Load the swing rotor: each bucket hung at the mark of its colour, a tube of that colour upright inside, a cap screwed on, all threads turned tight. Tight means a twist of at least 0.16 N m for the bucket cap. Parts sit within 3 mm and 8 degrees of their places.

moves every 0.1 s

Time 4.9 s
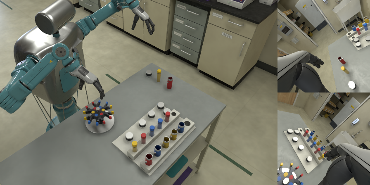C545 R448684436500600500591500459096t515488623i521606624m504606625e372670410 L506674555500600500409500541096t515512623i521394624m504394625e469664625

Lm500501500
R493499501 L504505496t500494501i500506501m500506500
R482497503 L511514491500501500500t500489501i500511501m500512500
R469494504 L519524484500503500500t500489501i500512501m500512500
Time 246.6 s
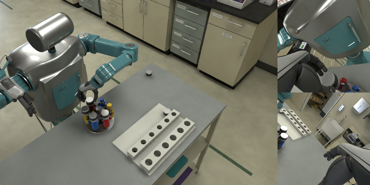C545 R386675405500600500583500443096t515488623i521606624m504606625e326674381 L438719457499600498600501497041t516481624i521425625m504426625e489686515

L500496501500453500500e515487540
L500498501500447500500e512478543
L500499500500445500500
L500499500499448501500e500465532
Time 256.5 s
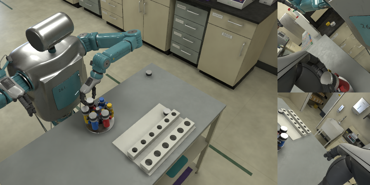C545 R385675406500600500582500443096t515488623i521606624m504606625e326674381 L438720458502600498572500570032t516477624i522430625m504429625e494677535

L500501499501552501500
L500501499501553501500
L499501499501552500500e486514458
L499501499501545500500
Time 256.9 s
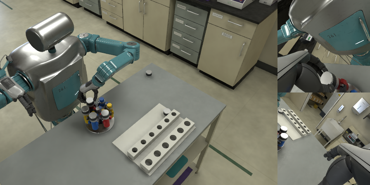C545 R386675406500600500582500443096t515488623i521606624m504606625e326674381 L438720458500600497600500501032t516477624i522430625m504429625e491687520

L499501499501536500500i499511497
L500501499501523500500t500490498i500505499m500503499
L500501499501510500500t500501500i500500501m500499500
Li500499500
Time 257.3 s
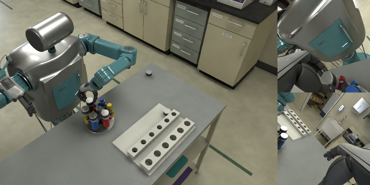C545 R385675405500600500582500443096t515488623i521606624m504606625e326674381 L438720458499600498596501474035t517478624i522429626m504428625e487689511

Lt499502500i500499500m500498500
Lt499502500i500498499m500498500
Li500498500m500498500
Lt499501500i500498500m500499500
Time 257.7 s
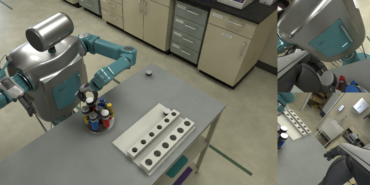C545 R385675405500600500582500443096t515488623i521606624m504606625e326674381 L438721457499600498597501474039t516480624i522426625m504426625e487689511

Lt500501500
hold
Lt500501500
Li499500500m500499500
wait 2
L500498500500493500500e503496506
L500495500500483500500
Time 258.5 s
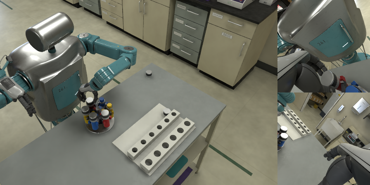C545 R385675405500600500582500443096t515488623i521606624m504606625e326674381 L438720457499600499597501478041t516481624i521426625m504425625e487688512

L500494500499470500500
L500495500499458500500e515490535
L500497500500449500500e515482543
L500498501500445500500
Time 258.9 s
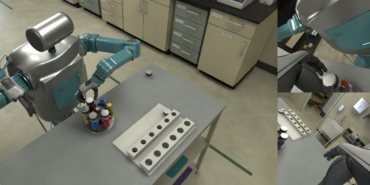C545 R386675405500600500583500443096t515488623i521606624m504606625e326674381 L438718457501600498594500534041t516481624i521426625m504425625e493683525

L500499501499446501500
L500500500499450501500e498463527
L500500500499454501500
L499499500499455500500
